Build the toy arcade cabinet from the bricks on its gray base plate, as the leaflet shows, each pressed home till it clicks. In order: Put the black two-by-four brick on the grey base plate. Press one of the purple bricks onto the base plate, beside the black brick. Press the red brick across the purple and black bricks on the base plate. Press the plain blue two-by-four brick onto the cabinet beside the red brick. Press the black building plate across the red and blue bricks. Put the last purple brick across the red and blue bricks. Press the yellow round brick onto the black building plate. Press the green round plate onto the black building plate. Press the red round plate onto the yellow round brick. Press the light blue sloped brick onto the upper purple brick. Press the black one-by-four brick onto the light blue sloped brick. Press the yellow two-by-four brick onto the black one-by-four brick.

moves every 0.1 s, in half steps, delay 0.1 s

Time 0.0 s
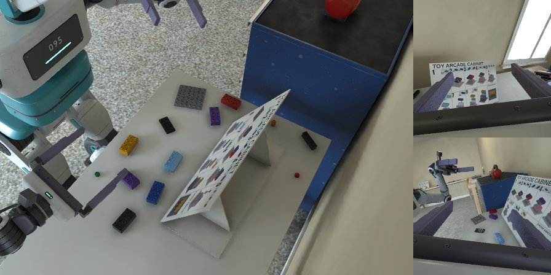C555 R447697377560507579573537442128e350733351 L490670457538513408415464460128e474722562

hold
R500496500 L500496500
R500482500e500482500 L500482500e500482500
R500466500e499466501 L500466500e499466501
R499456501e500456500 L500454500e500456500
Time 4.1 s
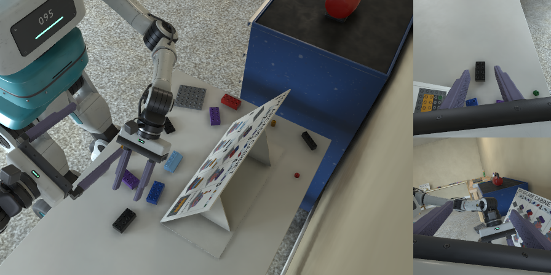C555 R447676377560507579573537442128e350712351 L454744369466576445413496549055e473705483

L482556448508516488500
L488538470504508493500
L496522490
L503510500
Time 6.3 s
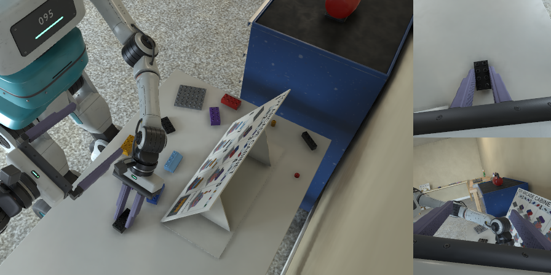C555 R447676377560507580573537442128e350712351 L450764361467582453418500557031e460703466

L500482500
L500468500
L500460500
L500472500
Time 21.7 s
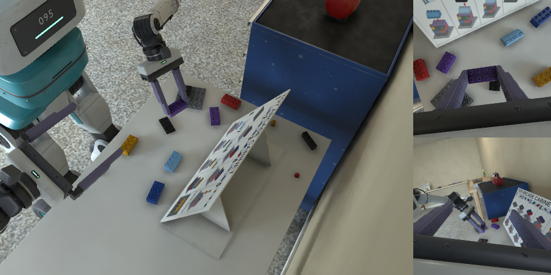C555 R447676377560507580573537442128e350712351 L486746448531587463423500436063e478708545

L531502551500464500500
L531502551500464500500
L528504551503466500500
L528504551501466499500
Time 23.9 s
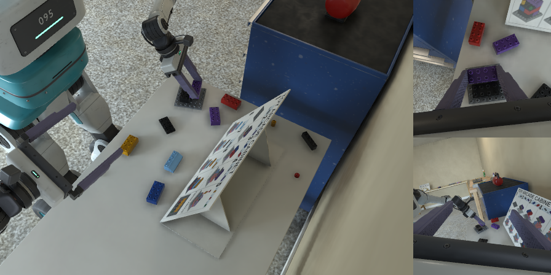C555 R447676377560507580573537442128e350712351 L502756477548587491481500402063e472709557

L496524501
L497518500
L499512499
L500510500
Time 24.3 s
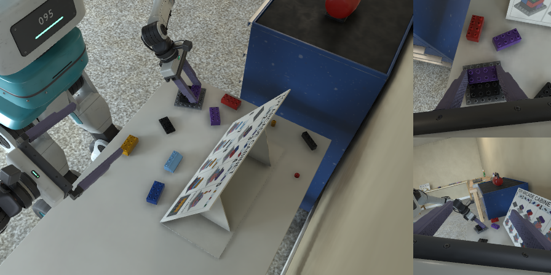C555 R447676377560507580573537442128e350712351 L501761476548587490481499402063e470710558

L500510500
L500514500
L499520501
L499524501
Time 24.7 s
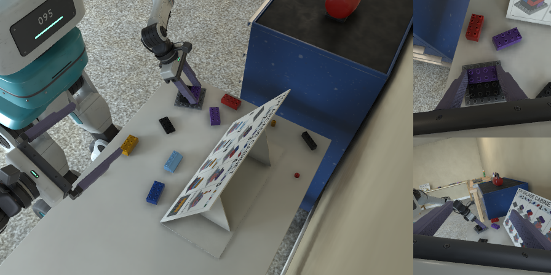C555 R447675377560507580573536442128e350712351 L501761476549587491481500402063e470711558

L499528501
hold
hold
L499512501
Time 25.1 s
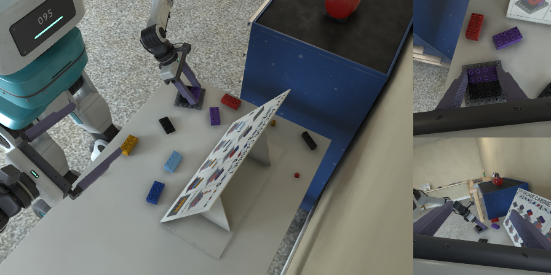C555 R447676377560507580573536442128e350712351 L501763476549586490481499402063e470711558

L499504501
L499502501
hold
hold
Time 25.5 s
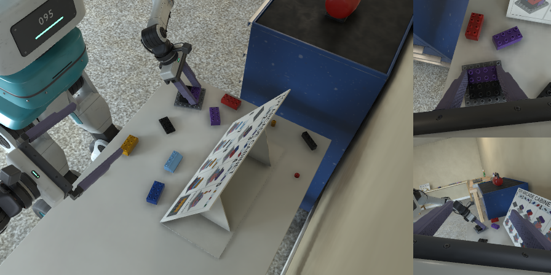C555 R447676377560507580573537442128e350712351 L501763476549587490481499402063e470711558

L500502500501500501510
L500502500501500501509
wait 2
L500502500500500500500
hold
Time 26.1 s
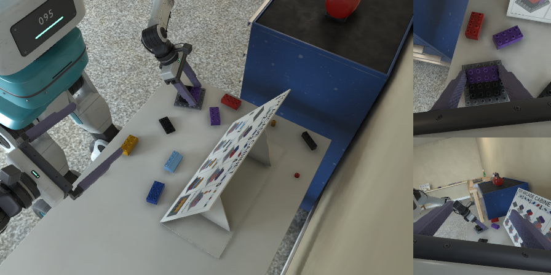C555 R447676377560507580573537442128e350712351 L501763477548587490481500402072e470711558

L500486500
L500464500
L514450498500504500500
L537450493500514500500
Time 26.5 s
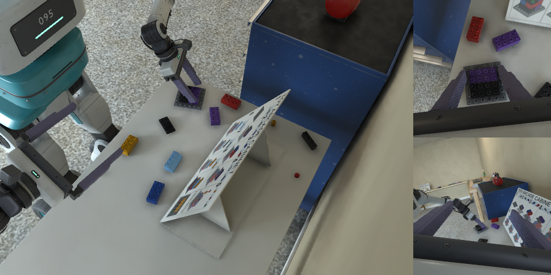C555 R447676377560507580573537442128e350712351 L501758476548587490480499402072e471710558

L558462489501520501500
L573478487501524501500
L578490484500528500500
L577500486500528500500
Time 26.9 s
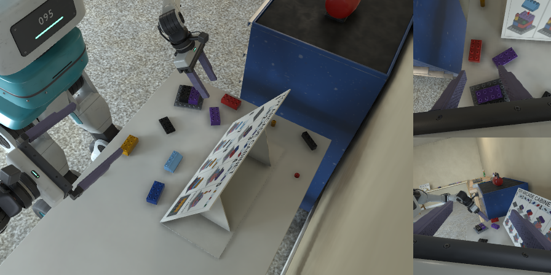C555 R447676377560507580573537442128e350712351 L513751474546588484468500405072e474704559

L573512487500526500484
L567528487499524499500
L547534492499516499500
L519528496500508500500
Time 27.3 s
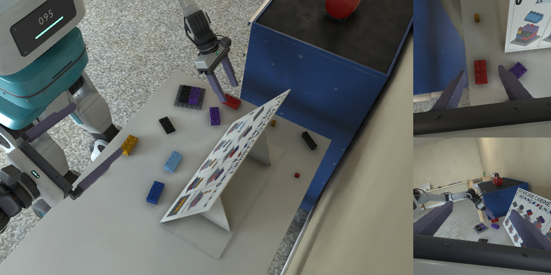C555 R447676377560507579573537442128e350712351 L529754471541588475449500414072e475702558

L501516499
hold
L500502500
L500502500
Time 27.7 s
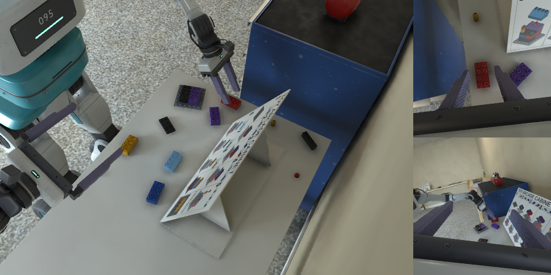C555 R447676377560507580573537442128e350712351 L531757471540588474446500416056e475703558

hold
hold
hold
L503516500
L503530500500502500500
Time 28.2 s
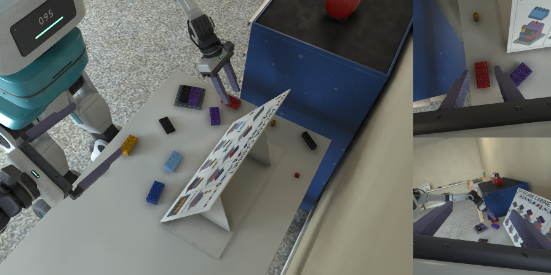C555 R447676377560507580573537442128e350712351 L531758471540588474446500416056e475703558

L503530500
L500522500
L500512500
hold
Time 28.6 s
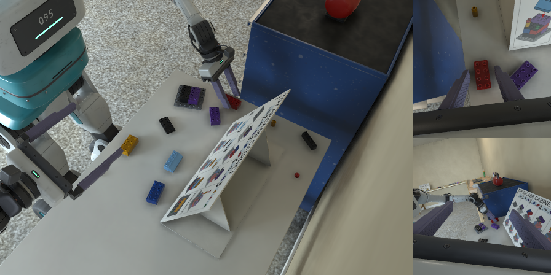C555 R447676377560507580573537442128e350712351 L532764471540588474445500416056e474705557

hold
L500500500499500499460
L500500500499500499460
L500500500501500499460
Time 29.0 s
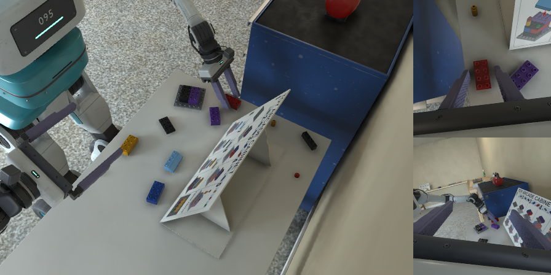C555 R447676377560507580573537442128e350712351 L532764471540588473445500416056e474705557

hold
hold
L500500500499500501465
L500498500
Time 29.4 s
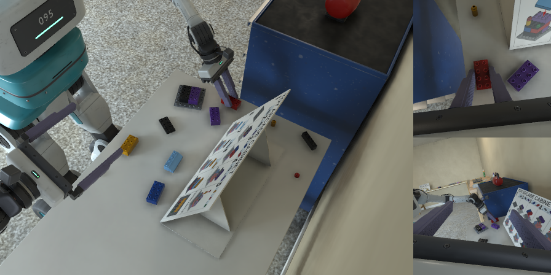C555 R447676377560507580573537442128e350712351 L532764471541587474445501416031e474705557

L500492500
L500482500
L500468500
L500460500
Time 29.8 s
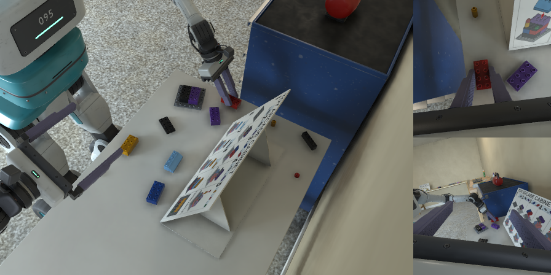C555 R447676377560507580573537442128e350712351 L532762471540587473445500416031e474705558

L499474501
hold
hold
hold
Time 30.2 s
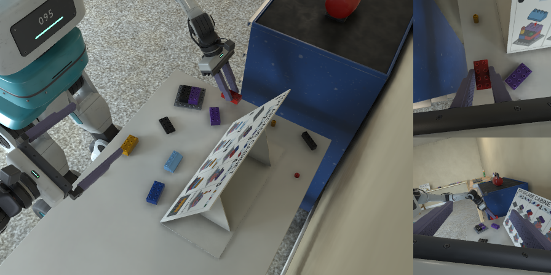C555 R447676377560507580573537442128e350712351 L532757471540588473445500416031e475703558

L484478501500494500500
L467456503500490500500
L450456505501484499500e506486503
L435470503501480501500
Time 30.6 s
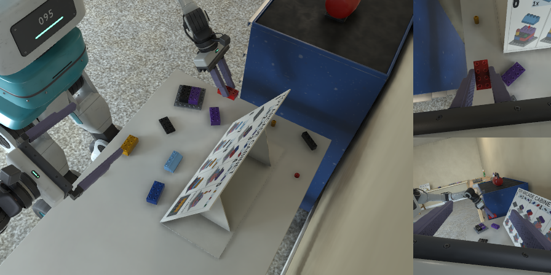C555 R447676377560507580573537442128e350712351 L527750471542587475450500413031e475702559

L428478505501478501500
L425486504500476500500
L423496506500476500500
L425502504501478501500
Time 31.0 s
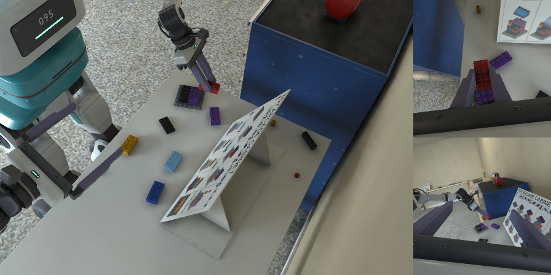C555 R447676377560507580573537442128e350712351 L511746472546587483466500406031e476702558

L429514503501478501500
L439528505501480501500e499524476
L465530503e500506492
L489524500e501496501
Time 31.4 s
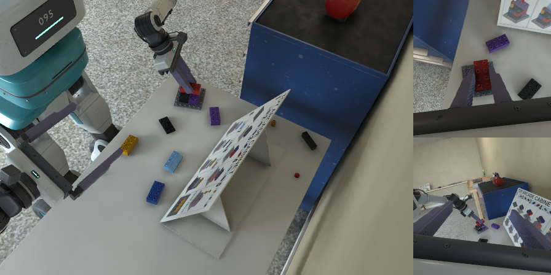C555 R447676377560507580573537442128e350712351 L496750473548587491481500402031e475708552

L500518500
L501512501
L500508500
L500506500
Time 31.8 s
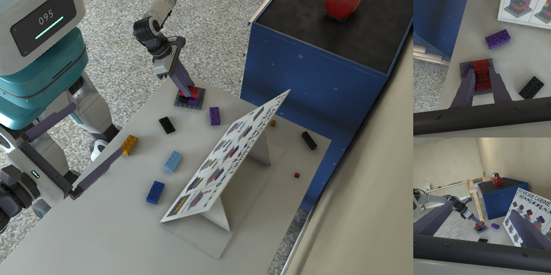C555 R447676377560507580573537442128e350712351 L496754473547588491481500402031e475708553

L500504500
L500504500
L500502500500498500500
hold
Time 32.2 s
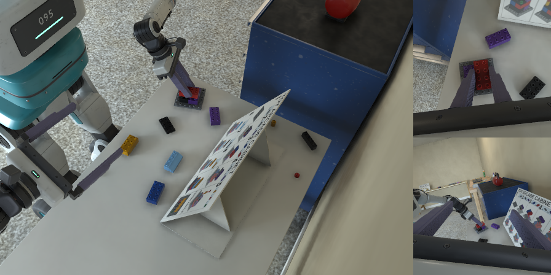C555 R447676377560507580573537442128e350712351 L496755473548588491481500402031e475708553

hold
L500504500
L500508500503500500500
L500510500
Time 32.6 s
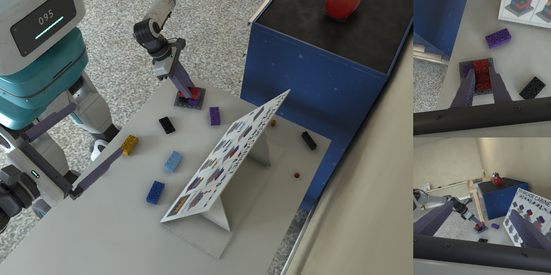C555 R447676377560507580573537442128e350712351 L496755473548588491481500402031e475708553

L501508499
L500510500
L500510500
L499516501
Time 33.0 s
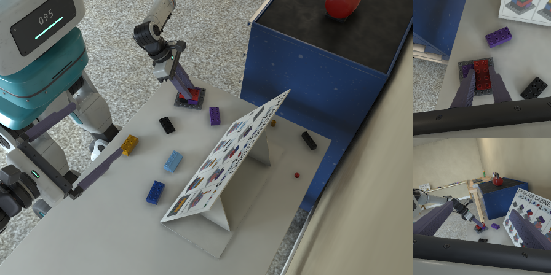C555 R447675377560507580573537442128e350712351 L496756473548587492481501402031e475709552

L499522501
L499524501
L499528501
hold
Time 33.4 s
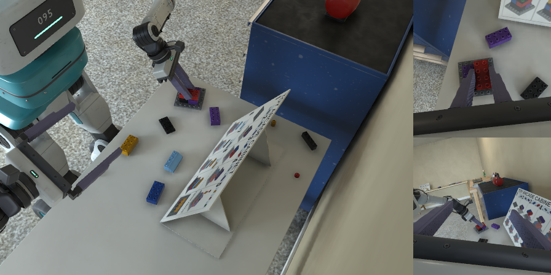C555 R447675377560507580573536442128e350712351 L496757473549587492482501402031e474709552

hold
L499520501
L499514501
L499512501
hold
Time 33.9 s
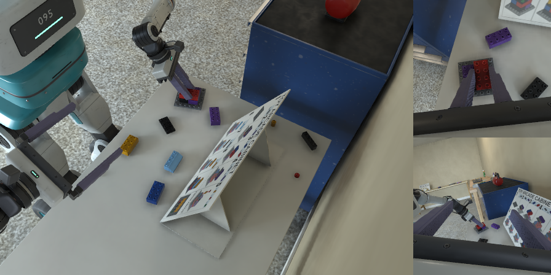C555 R447676377560507580573537442128e350712351 L496757473549587492482501402031e474710552

hold
L499498501
L499486501
hold
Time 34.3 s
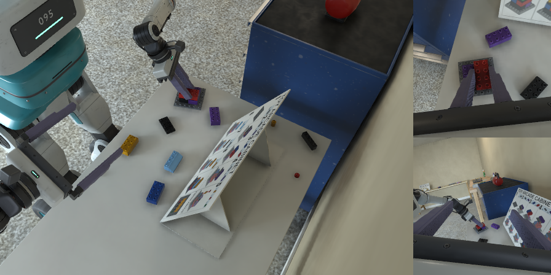C555 R447676377560507580573537442128e350712351 L496756473548588492481501402031e475709552

hold
L500502500
hold
hold
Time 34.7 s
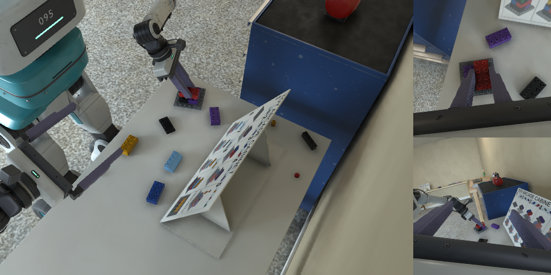C555 R447675377560507580573537442128e350712351 L496755473547588492481501402031e475709552

hold
L500502500499500499500
L499504499497500497500
L497506500
L499508501
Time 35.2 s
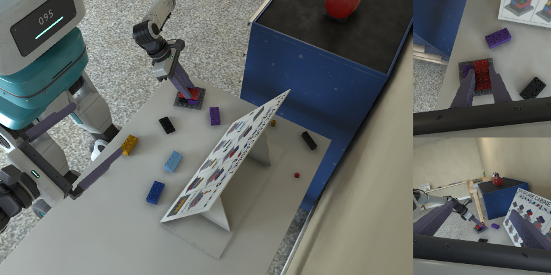C555 R447676377560507580573537442128e350712351 L496756473549587491481500402031e475709552

L501510501
L500510500
L500514500
L500520500
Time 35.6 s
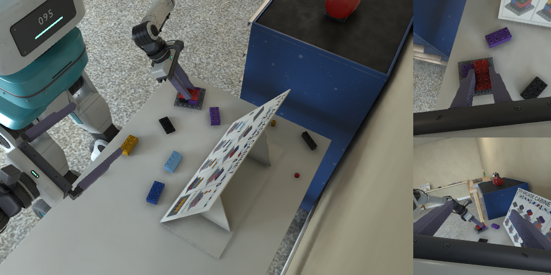C555 R447675377560507580573537442128e350712351 L496757473549586491481500402031e474709553

L499524501
L499528501
hold
hold
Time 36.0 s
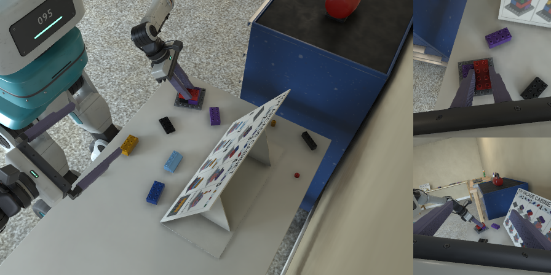C555 R447675377560507580573536442128e350712351 L496757473551586491482500402031e474710553

L499520501
L499514501
L499512501
hold
hold
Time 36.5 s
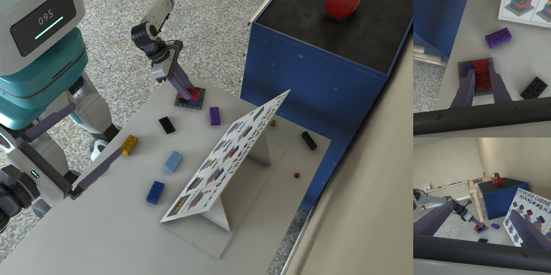C555 R447676377560507580573537442128e350712351 L496757473550586491482500402031e474710553

L499498501
L499486501
L501486499501500501500
L501496499
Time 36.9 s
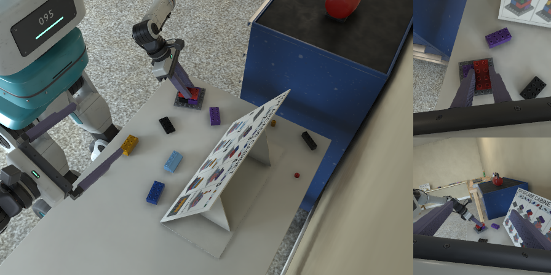C555 R447676377560507580573537442128e350712351 L496755473549587491481501402031e474709552

L500504500
hold
hold
hold
L500502500
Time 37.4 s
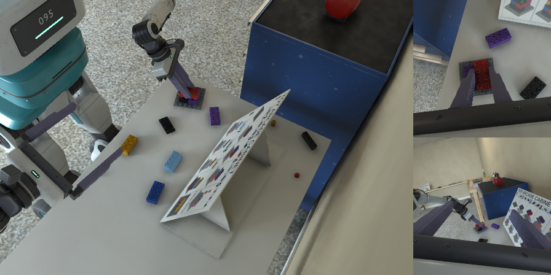C555 R447675377560507580573537442128e350712351 L496755473549587492481501402031e475709552

L500504500499500501500
L501506501
L501506501
L500508500
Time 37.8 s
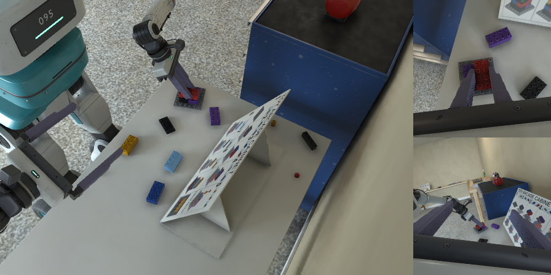C555 R447676377560507580573537442128e350712351 L496756473548587491481500402031e474709553

L499510499
L499514499
L500518500
L500522500
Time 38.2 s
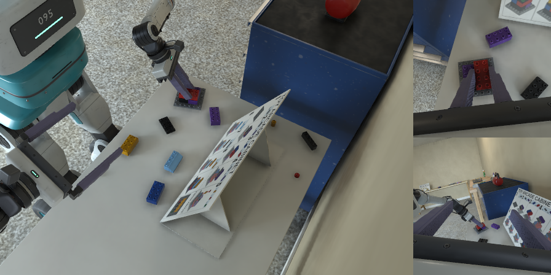C555 R447675377560507580573536442128e350712351 L496757473550586491482500402031e474710553

L500526500
hold
L499520501
L499512501
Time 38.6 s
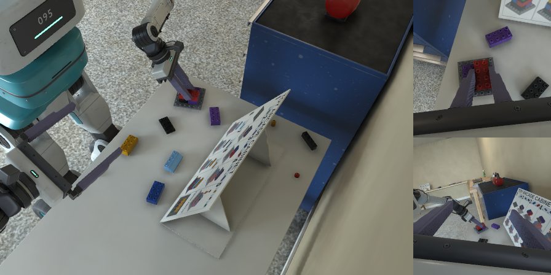C555 R447675377560507580573536442128e350712351 L496758473550586491482500402031e473710553

L499506501
L499504501
hold
hold
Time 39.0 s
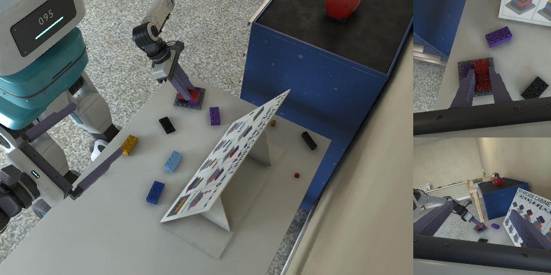C555 R447676377560507580573537442128e350712351 L496758473549586491481500402031e474710553

L499504501501500501510
L497504500501500501509
hold
hold
hold
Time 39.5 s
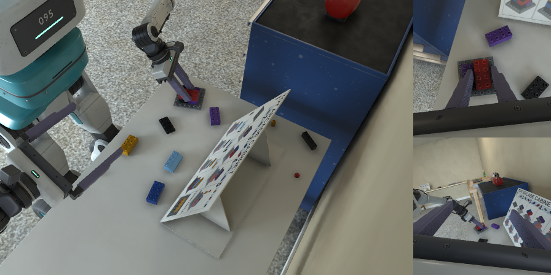C555 R447676377560507580573537442128e350712351 L496758473549587491481500402041e474710553

hold
L501488499
L501464499
L495452480499502501500e525478474
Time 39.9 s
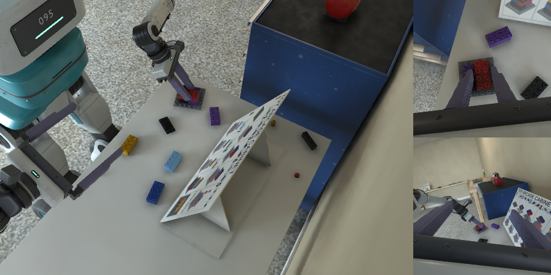C555 R447676377560507580573537442128e350712351 L496756473549587491482500402040e474710553

L485460446e543474435
L479474419501504501500e549474405
L476484410e543470397
L475492409500504500500e536462398
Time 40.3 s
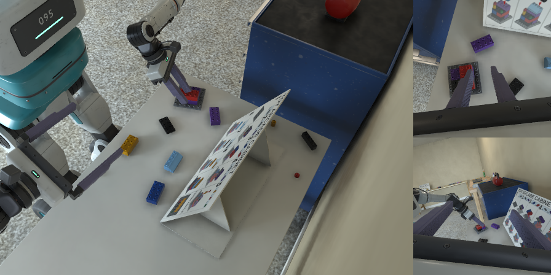C555 R447676377560507579573537442128e350712351 L492748460548587490479500402040e482705540

L475496406500506500500e529456399
L475498406499506501540e518452399
L475498406499504501540e510448403
L474500407499504501540e499456405
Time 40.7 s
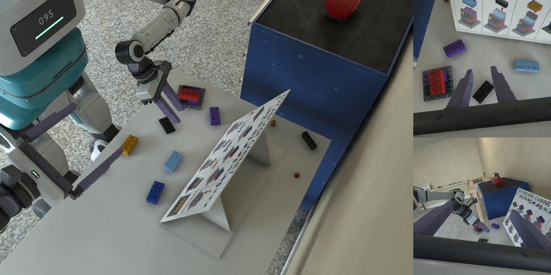C555 R447676377560507580573537442128e350712351 L487747439548587489476501403040e488695517

L474502407499506501540e486480412
L475504406499506501538e477498417
L476506407
L475506406500506500500
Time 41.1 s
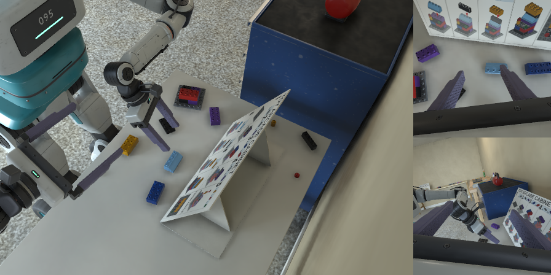C555 R447676377560507580573537442128e350712351 L482748418547588487473501404080e486690496

L475508406
L475512409497506500500
L475514409497506500500
L476522413497506500500
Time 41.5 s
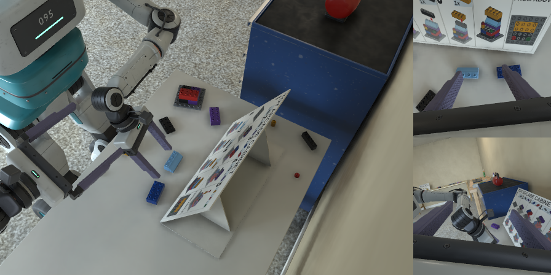C555 R447676377560507580573537442128e350712351 L477750400546588486470501405088e477690478

L480532423
L486532447
L494526476
L499516496499502501500
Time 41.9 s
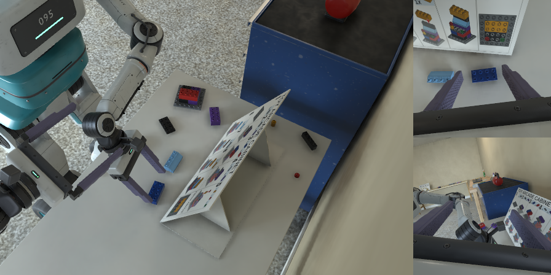C555 R447676377560507580573537442128e350712351 L472756384546587485468501405088e465691465

L501508501
L501502501
hold
hold
L499520499
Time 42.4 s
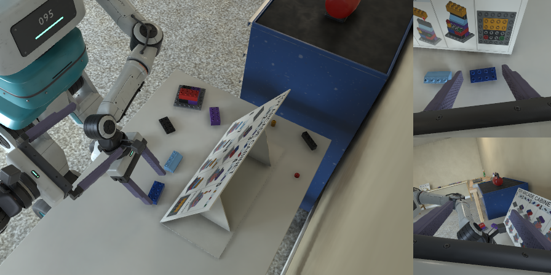C555 R447676377560507580573537442128e350712351 L472758384545588484467500405088e465692466

L497538500
L497534500500502500500
L500522500
L501512499
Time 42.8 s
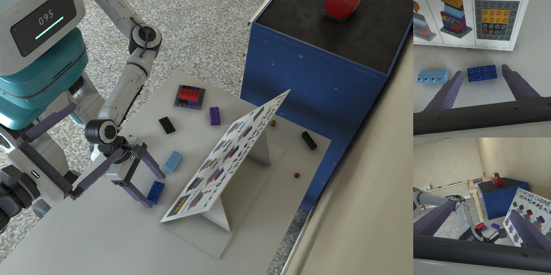C555 R447676377560507580573537442128e350712351 L472763383545588484467500406088e464695466

hold
hold
L499500501500500500460
L501500501500500500460
L501500501500500500460
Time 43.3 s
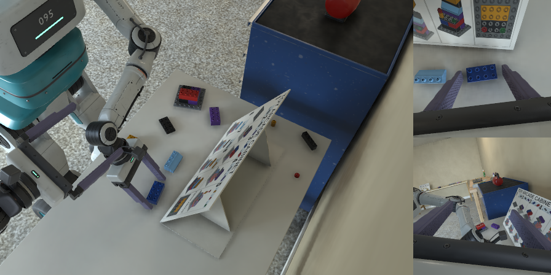C555 R447676377560507580573537442128e350712351 L472765383545588484467500406088e463696465

L500500500
L500500500500500500460
L500500500500500500490
L500498500500500500490
L500492500500500500490
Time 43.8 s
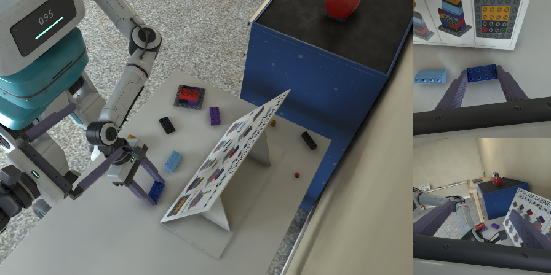C555 R447676377560507580573537442128e350712351 L472765383545588484467500406063e464696466

L500484500
L500468500
L500458500
L500472500
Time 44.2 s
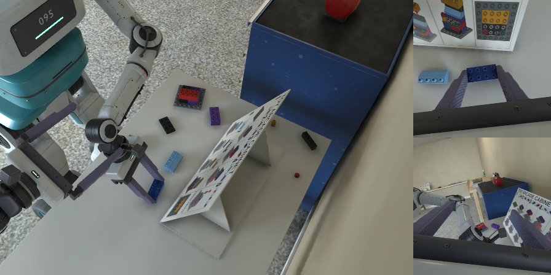C555 R447676377560507580573537442128e350712351 L472761383545588484467500406063e465694466

hold
hold
hold
L505480517500506500500
